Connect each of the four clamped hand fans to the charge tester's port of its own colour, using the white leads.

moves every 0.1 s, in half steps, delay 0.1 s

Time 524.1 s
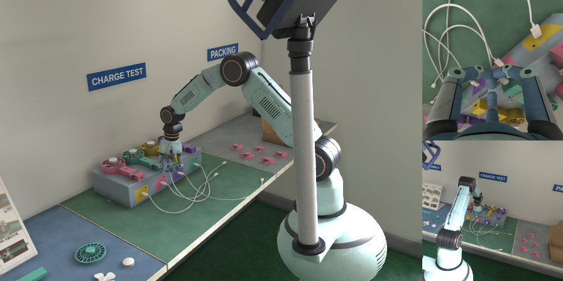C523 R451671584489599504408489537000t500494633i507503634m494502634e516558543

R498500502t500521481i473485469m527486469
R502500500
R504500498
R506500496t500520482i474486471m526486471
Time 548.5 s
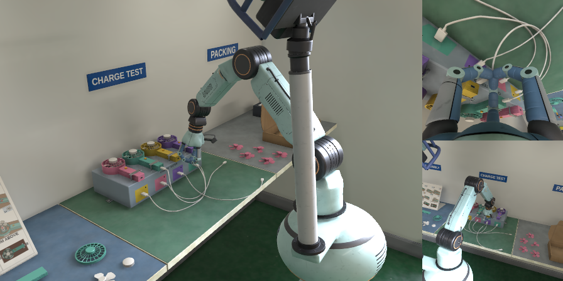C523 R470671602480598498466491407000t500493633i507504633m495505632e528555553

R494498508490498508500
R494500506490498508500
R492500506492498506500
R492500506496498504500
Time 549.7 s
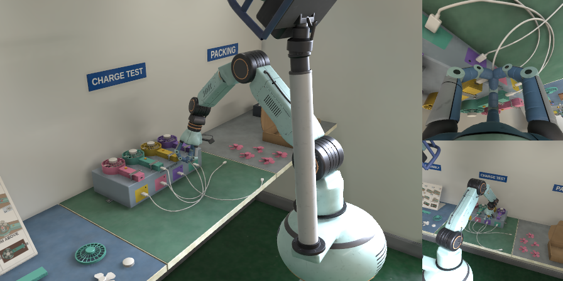C523 R466671604474596490468482407000t500493633i507504633m495505632e527559557

Rt500515488i481490482m517488484
Rt500517486i479488479m519487481
Rt500519483i476487474m522485476
R498498504t500521481i474486471m524484473
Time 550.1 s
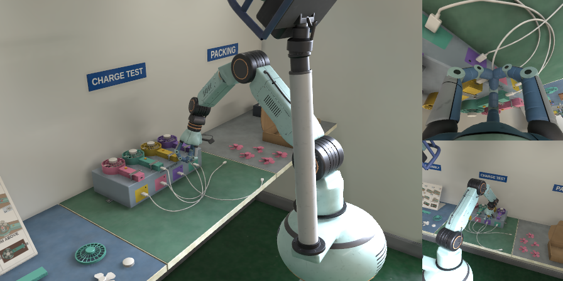C523 R466671604474596490468482407000t500493633i507503633m495505632e527559557

R496498508
R494498510
R492498512
R490498512
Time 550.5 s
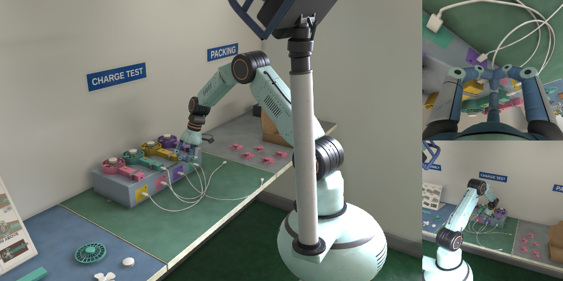C523 R466671605474596489468481407000t500494633i507504633m495506632e527560557

R488500510
R488500510
R488500510
hold
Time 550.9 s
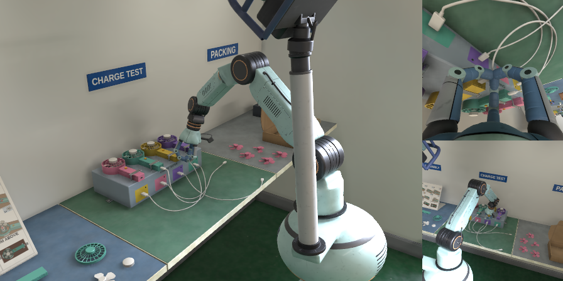C523 R466671606474596489469481407000t500494633i507504633m496506632e526561558

hold
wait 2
R492500506
R496500504
R498500502
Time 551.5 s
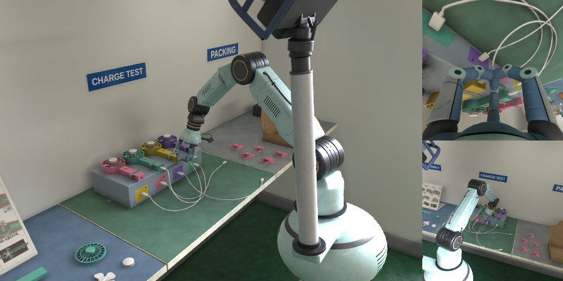C523 R466671606474596490468481407000t500494633i507504633m496506632e526560558

R500500500
hold
hold
R504498500t500517485i478487477m521484478
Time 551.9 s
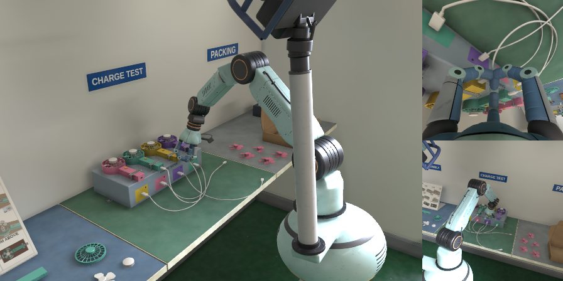C523 R466671606474596490468482407000t500494633i507504633m496506632e526560558

R506498498t500515487i480488480m519486481
R504500498t500512490i484491485m515488486
hold
Rt500515488i481489482m517487483
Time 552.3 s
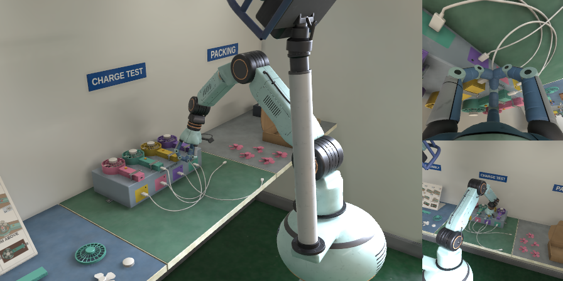C523 R466671606474596490468482407000t500494633i507504633m496506632e527560557

Rt500517486i479488479m519486480
Rt500517485i478487478m520485479
Rt500511489i484491484m514489485
Rt500499496i497499494m501497495
Rt500490500i507504499m491503500
Rt500489500i509506500m489504501
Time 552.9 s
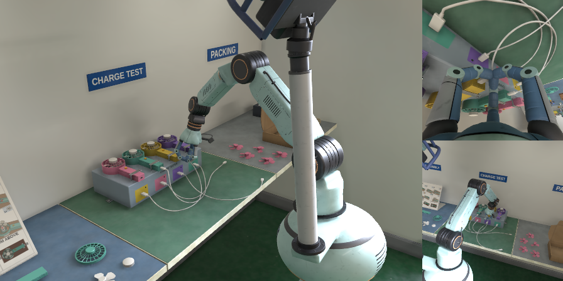C523 R466671606474596490468482407001t500490632i508504631m495505630e527560557

Rt500490501i509506502m488505503
Rt500496500i505503501m494502501
R498500500i501501500m498501500
Rt500501500
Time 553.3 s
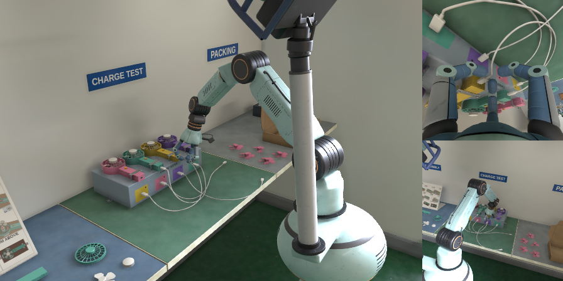C523 R466671606474596490468482407020t500482633i516509633m484509632e527560557

R502500498
R504500498
R504500498
R506496496
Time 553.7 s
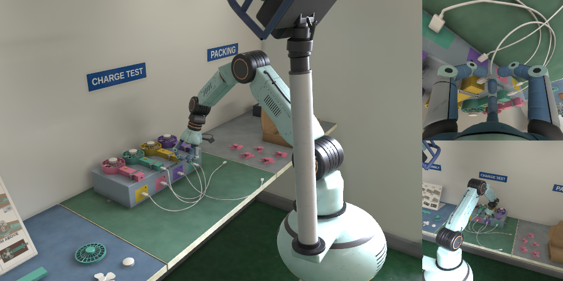C523 R467671605474596490468482407020t500482633i515509633m484509632e527559557

R514476490500502500500
R528458483500506498500
R555460473500516496500
R579474464502528492500
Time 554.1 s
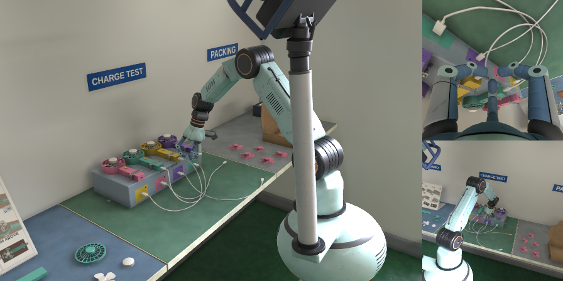C523 R476664601475597492460483410020t500482633i515509632m484509632e532552552

R591484462502534490500
R595488464500538490500
R600494474500538490500
R604498486500540488500
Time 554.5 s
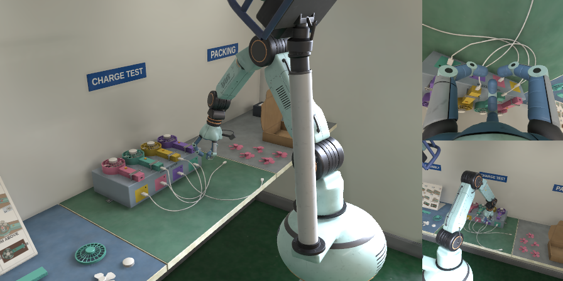C523 R494662594480598499439486422020t500482633i515509632m484509632e543541543

R604504500498540488500
R602508512498538490500
R602510518498538490500
R602510522496538488500
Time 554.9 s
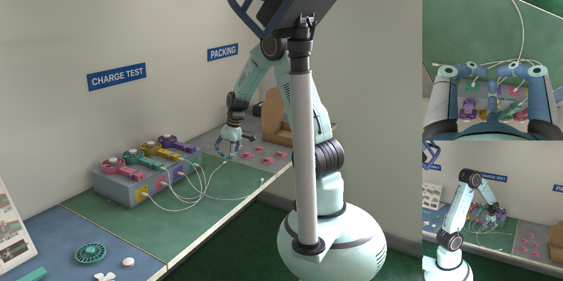C523 R519663596488599502416491447020t500482633i515509632m484509632e550537540

R602510524496538488500
R602514524498538488500
R595526526498538490500
R585538528496538490500
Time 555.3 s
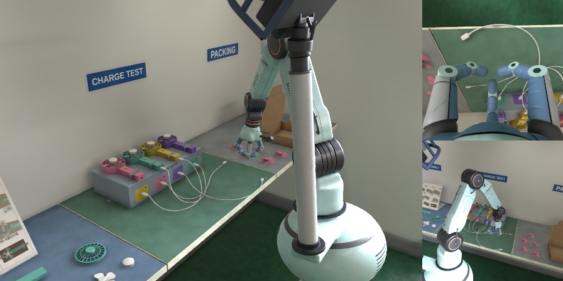C523 R538666600494600502405495470020t500482633i515509632m484509632e555537544

R559552529496532490500
R533558525498524492500
R514548518498516496500
R508532512498510498500
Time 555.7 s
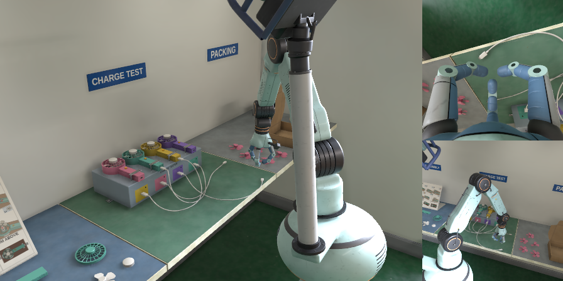C523 R547677605499600500401499489020t500482633i515509632m484509632e554544555

R504516506500504498500
R502506502
hold
hold
hold
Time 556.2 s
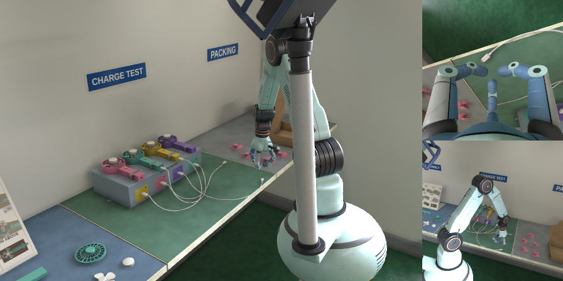C523 R548679606500600500400500490020t500482633i515509632m484509632e554545557

R500526494500506500500
R502552488500510500500
R502564486500510500500
R504562486500510500500
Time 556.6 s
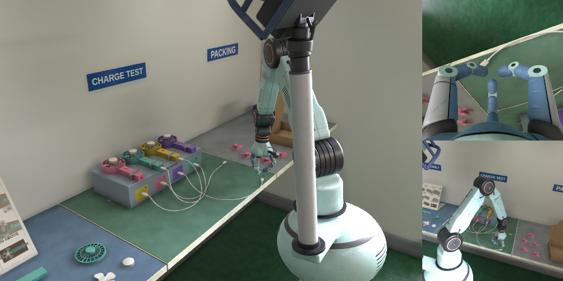C523 R548690604500600499400500497020t500482633i515509632m484509632e553550562

R502552492
R502540498
R500526500502502500500
R500516502
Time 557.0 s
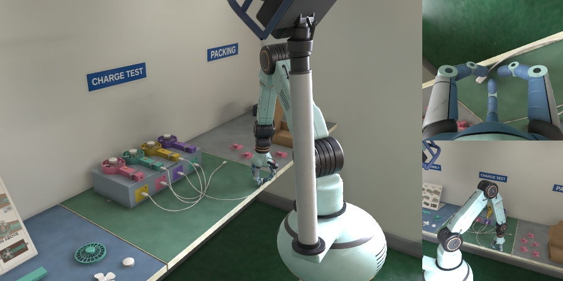C523 R549697603500600500400500499020t500482633i515509632m484509632e551555568

R500510502
R500508502
hold
hold
Rt500504501i496498501m504498501
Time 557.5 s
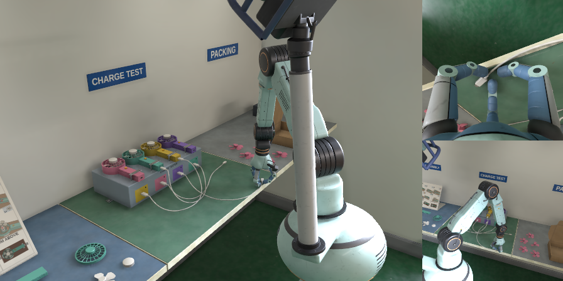C523 R549699603500600500400500499019t500483632i515509632m485509632e551556569

R502502500
Rt500504500
R502502498t500504500i496497500m504497500
Rt500504500i496497500m504497500
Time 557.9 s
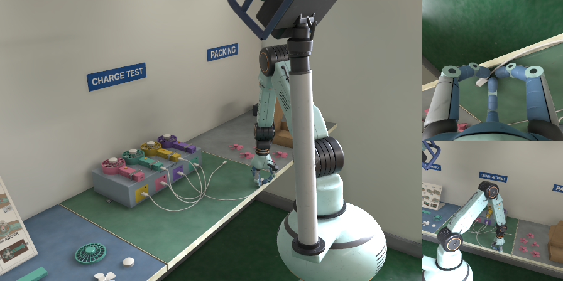C523 R549699603500600500400500499008t500488632i510506632m489506633e551556569

Rt500504500i496497500m504497500
Rt500505500i496497500m504498500
Rt500505500i496497500m504497500
Rt500501500i496497500m500499500
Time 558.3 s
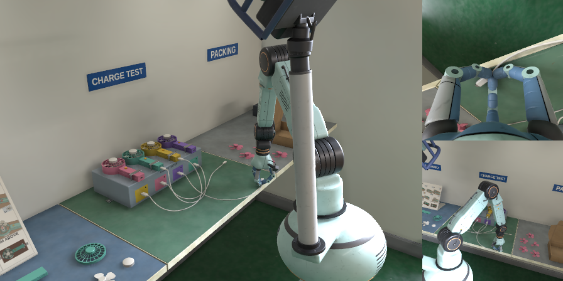C523 R549698603500600500400500499002t500491633i508505633m493505633e551556569

R500502500t500504497i494496496m505496496
Rt500505496m506496495
R500502500t500505497
Rm504497497
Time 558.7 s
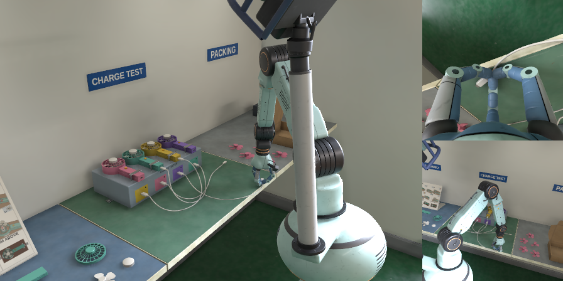C523 R549698603500600500400500499000t500491633i507504633m495504632e551556569

hold
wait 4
R500486500
R500472500500498500500
R500462498500494500500t500505497i494497496m504496497
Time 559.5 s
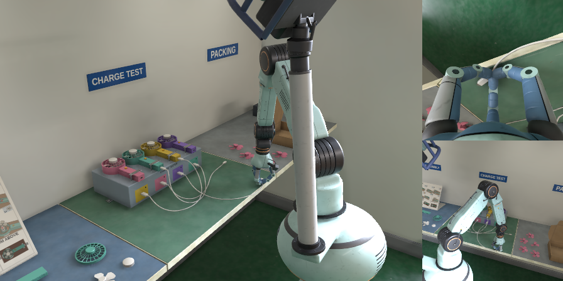C523 R549696603500600501400500499000t500491633i507504633m495504632e551554567

R498456496500488500500t500506496i493496495
R494440494502478500500i493496494m505495496
R486426494504468500500t500507495i492495493m506495495
R462426501504456502500i491495493m507495494
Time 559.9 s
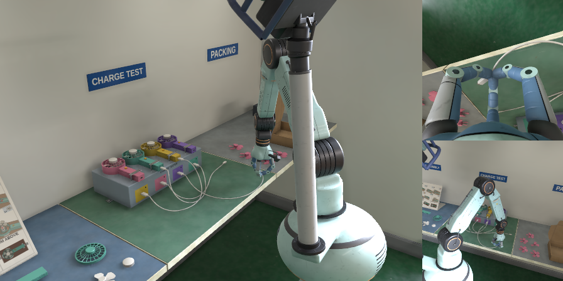C523 R547683602500600502401500483000t500491633i507504633m495504632e553545557

R436440511506448502500t500508495m507494494
R414462522506448502500t500508494i490494492m508494493
R405482528504454502500t500509494m509493493
R401492530504456502500t500509493i489493491m509493492
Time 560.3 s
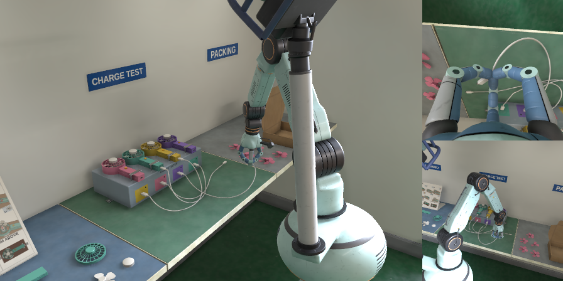C523 R528674607497600506416501445000t500492633i507504633m495504632e549543551

R401492530504456504500t500510493i488493490m510493491
R401492530504454504500m511492491
R405492530506456504500t500511492i487493489m511492490
R411492530506460504500i486492488m512491489
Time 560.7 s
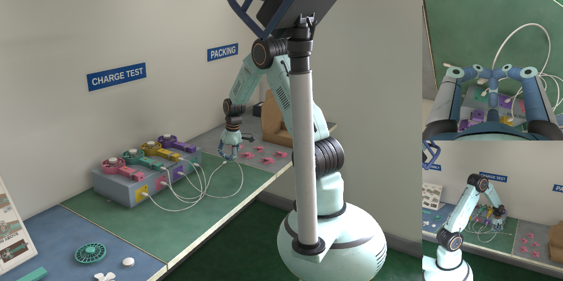C523 R509672613494600507436502423000t500492633i507504633m495504632e541548554

R419494528504464504500t500510493i488493490m511492491
R430496525502468504500t500507495i491495493m508494494
R444498525502474504500t500505497i494497496m504496497
R458500521502482504500i495497496
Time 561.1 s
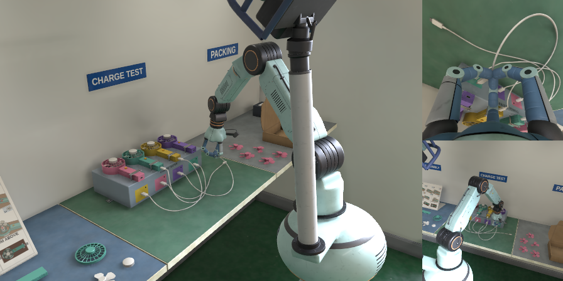C523 R494671619490599507457502410000t500492633i507504633m495504632e535554557

R470500517502490502500i494497495
R478500514t500506496i493496495m505495496
R482500510t500507495i492496494m506495495
R490500506500500502500m507494495
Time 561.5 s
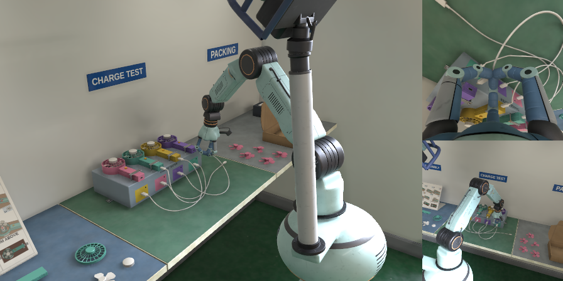C523 R488671622489599507461503408000t500492634i507504633m495504632e533557559

Rt500508495i491495493m507494494
Rt500508494i490494492m508494493
R500500500t500509494m509493493
Rt500509493i489494491m510493492
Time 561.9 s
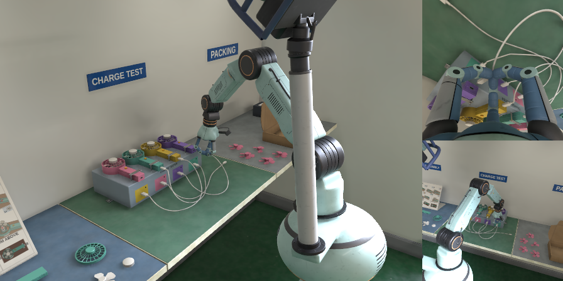C523 R488671623488599508461502408000t500492634i507504633m495504632e533557559

Rt500509494i490494492m509493493
Rt500506496i493496495m505495496
Rt500505497i494497496m504496497
hold
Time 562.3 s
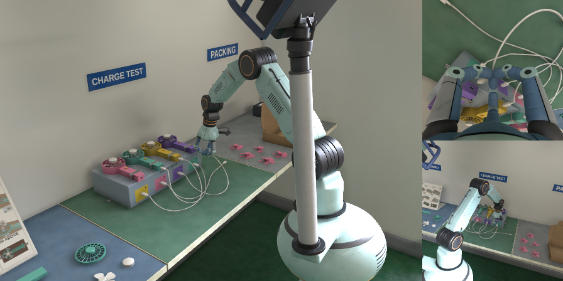C523 R488671623488599508461502408000t500492634i507504634m495504632e533557560

R498500502496500502500t500506496i493496495m505496496
R496500504490500506500i493496494m506495495
R496500506488500508500t500507495i492495494
R498500506488500508500i491495493m507494494
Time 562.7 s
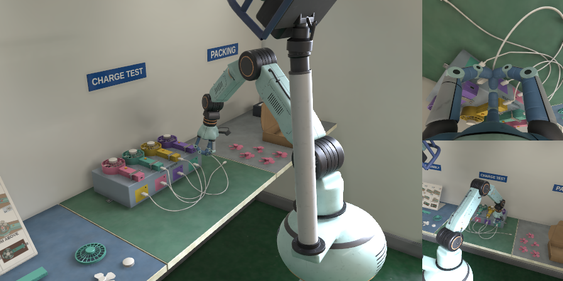C523 R487671623484599502461496408000t500492634i507504633m495504632e534558562

R498498504490500508500t500508494
R496498504490500510500t500509494i490494492m508493493
R496500506488500510500t500509493i489494491m509493492
R496500506488500508500t500509494i490494492m509493493
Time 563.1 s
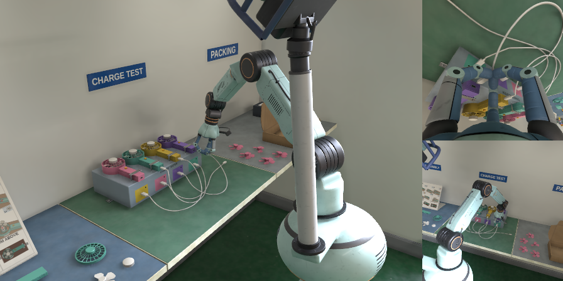C523 R486671624478597494461486409000t500492634i507504633m495504632e535561565

R496500506490500508500t500506496i493496495m505495496
R496500504490500510500i494497496m504496497
R496500504488498510500t500505496
R496498506490498508500t500506496i493496495m505495496
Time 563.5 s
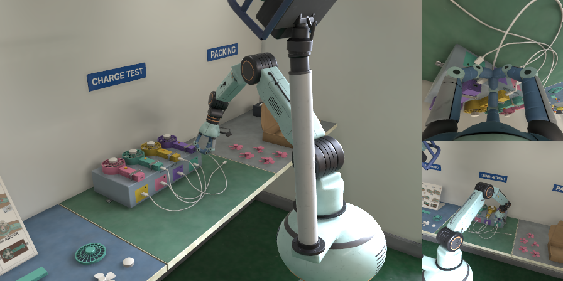C523 R485671625471594485463475410000t500492634i507504634m495504633e536564568

R494498508494500504500t500507495i493496494m506495495
R492502504496500502500i492495494
R492502502t500508494i491495493m507494494
R494502502i490495492m508494493
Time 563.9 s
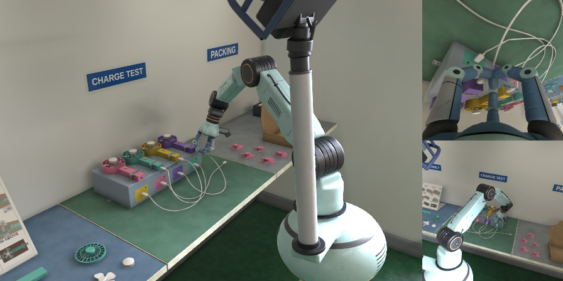C523 R484671626469594483464472411000t500492634i507504634m495504633e535566570

R494502502t500509494i490494492
R494502500t500508494i491495493m507494494
R494502502t500505496i494497495m504496496
hold
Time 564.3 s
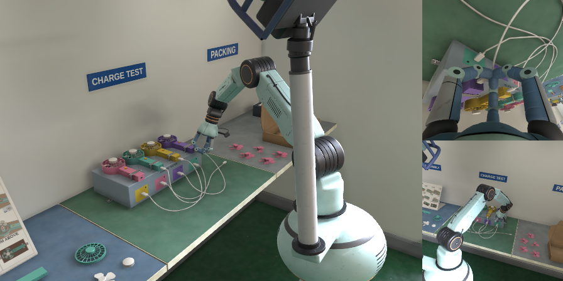C523 R483671626469594483464472411000t500492634i507504634m495505633e535567571

hold
R498500502
hold
hold
Rm504495497
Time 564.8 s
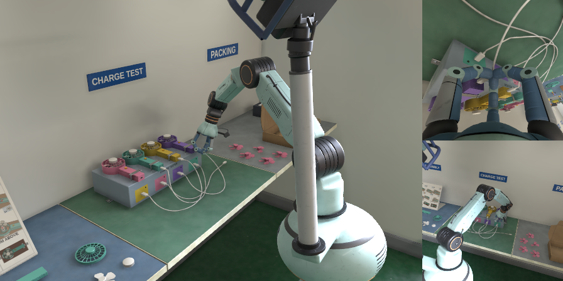C523 R483671626469594483464472411000t500492634i507504633m495505632e535567571

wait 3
R496500504
R494498508
R492498510
R490498512
R488498512
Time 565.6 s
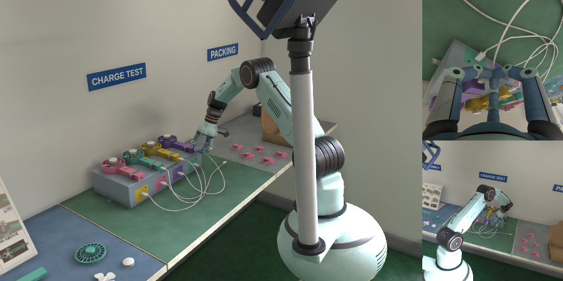C523 R482671627469594483464472411000t500492634i508504634m497506632e535568571

R486500512m503494497
R484500512t500506496i491496494m504493496
R484498512i490496494
R488500508t500507495i489496493m504492495
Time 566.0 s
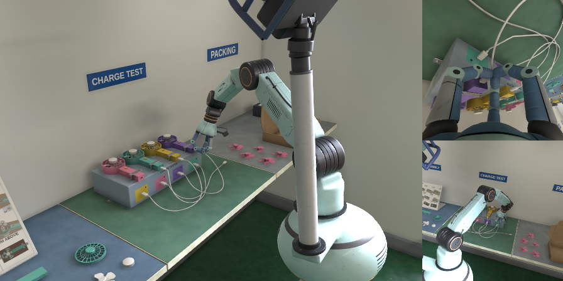C523 R481671628470594482464472411001t500492634i509503634m498507632e534570572

hold
Rt500508494i487495492m505491494
hold
R492498504t500509493i486494490m506490492
R496498502
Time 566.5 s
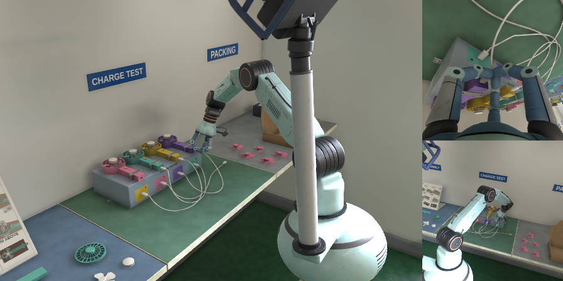C523 R481671628469594483464472411001t500492634i509503634m498507632e534570572

R498498500t500510492i485494489m508489491
R500500500t500511492i484493488
R500498500m509489490
Rt500512491i483493487m510489489
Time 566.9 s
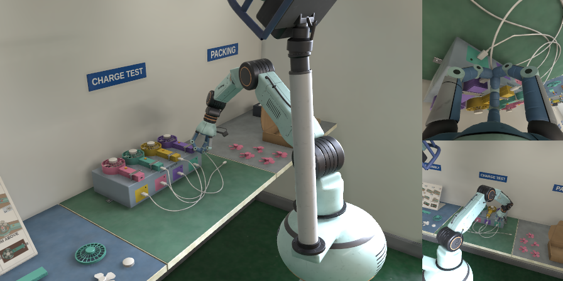C523 R481671628469594483464472411000t500492634i509503634m498506632e534569572

Ri483493486
Rt500513490i482492485m511488488
hold
R502500500t500514489i481491484m512488487
R504500498m513487486
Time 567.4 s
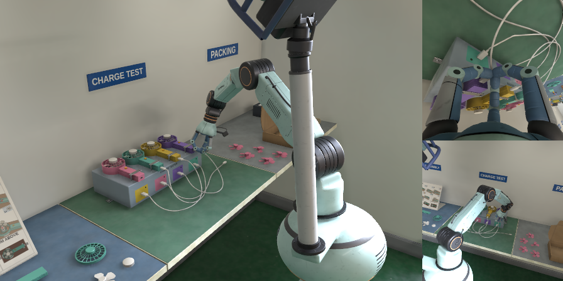C523 R481671628469594483464472411000t500492634i509502634m498506632e534569571

Rt500515488i480491482m514487485
R502500498t500513490i482492486m511489488
Rt500512491i483493487m510490489
Rt500514489i481492484m513488486
Rt500515488i480491483m514488485
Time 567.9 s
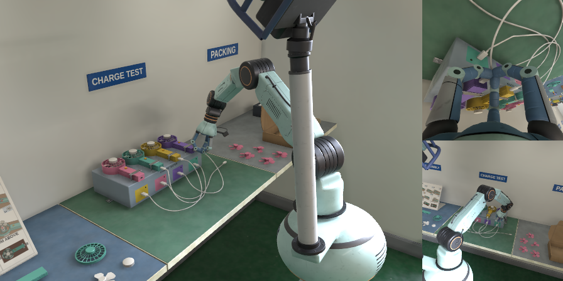C523 R482671628469594483464472411000t500492634i508502634m498506632e534568571

Rt500510491i485494487m509491489
Rt500500496i496500494m498498496
Rt500491498i505506498m489503500
Rt500490499i507507499m487504501
Rt500490501m489503503
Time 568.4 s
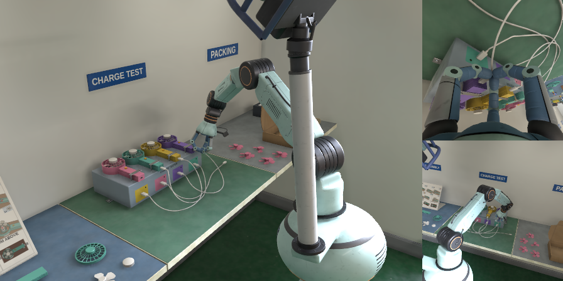C523 R482671628469594483464472411014t500484632i513507631m489508632e535568571

Rt500496501m493502502
Ri501501501m497500501
Rt500501500m499500500
hold
R502500500
R504500498
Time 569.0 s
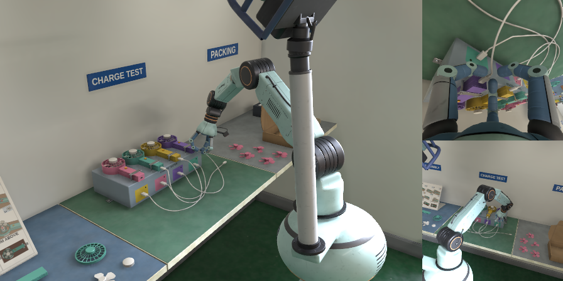C523 R482671628469594483464472411019t500482633i515509633m485509633e535568571

R506496496500502500500
R514476492500504500500
R522454488500510498500
R530458489500528496500
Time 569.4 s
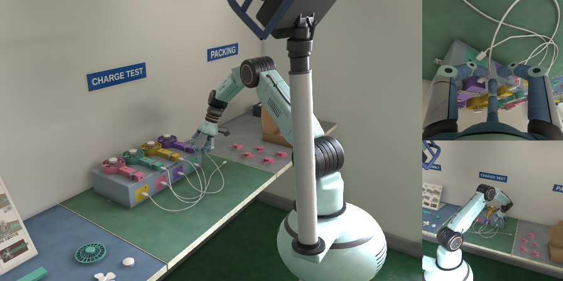C523 R484667626469594484462472412019t500482633i515509633m485509633e537563568

R534474495502550494500
R534484499502560492500
R532488503500562492500
R530494509498562492500
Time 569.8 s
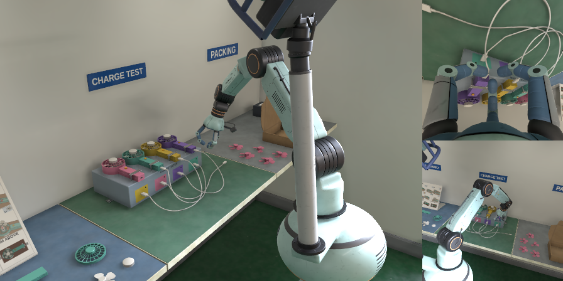C523 R491662626469595496431475432019t500482633i515509633m485509633e541554561

R528498515496562492500
R526502523494562492500
R525506528494564494500
R523508528494564494500
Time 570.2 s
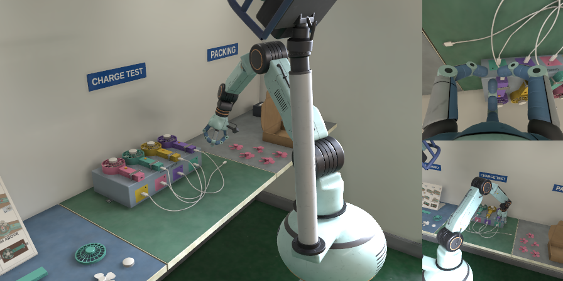C523 R498662631476597507405479477019t500482633i515509633m485509633e542552560

R523506528494562494500
R521506528494562494500
R521508530494564494500
R523508530494564494500
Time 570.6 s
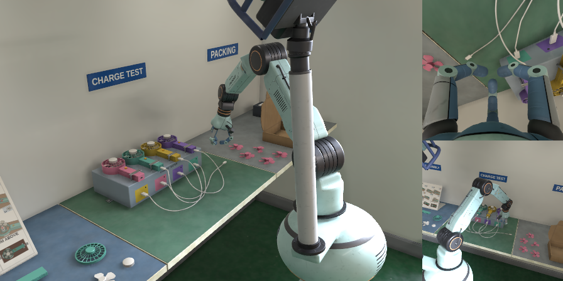C523 R502663636484598511403482518019t500482633i515509633m485509633e542555563

R523506530494562494500
R521506528492562494500
R521508528492562494500
R521510528494562494500
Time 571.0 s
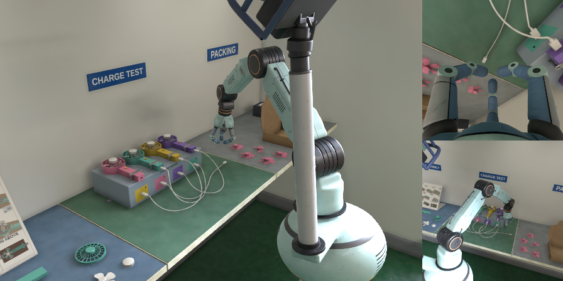C523 R508665643495599511425489565019t500482633i515509633m485509633e541559567

R519514526494564496500
R516522522494564498500
R514530518494562500500
R512534516492562502500
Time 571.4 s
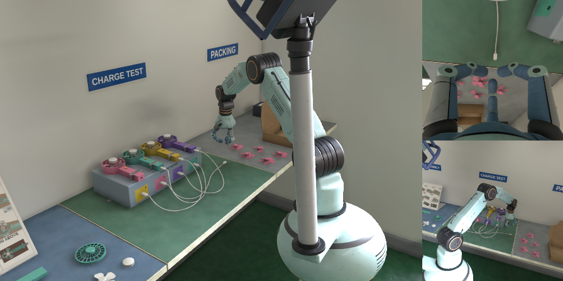C523 R512669648501600507458494590019t500482633i515509633m485509633e540566573

R508538514492562504500
R506536510494556502500
R506532508496548502500
R506522506496536502500
